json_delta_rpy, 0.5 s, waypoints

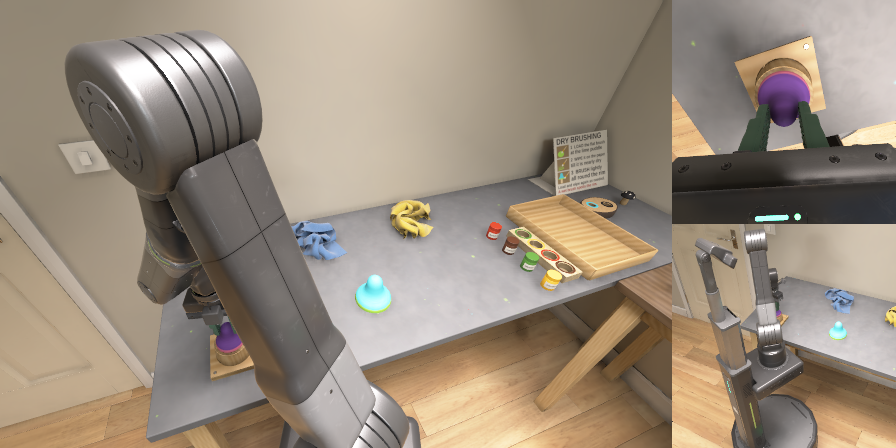R 291 291 104, 0 0 -100, 20 -98 0, 30. Base. Camera -84 10 715, 78 7 -62, 9 -100 0

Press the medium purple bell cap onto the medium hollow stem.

{"arm": {"position": {"x": -0.6, "y": -0.8, "z": 0.5}, "rotation": {"roll": -0.1, "pitch": 0.0, "yaw": 0.0}, "grip": 0.40}, "base": {"forward": 0.1, "left": 0.0, "turn_left": 0.0}}
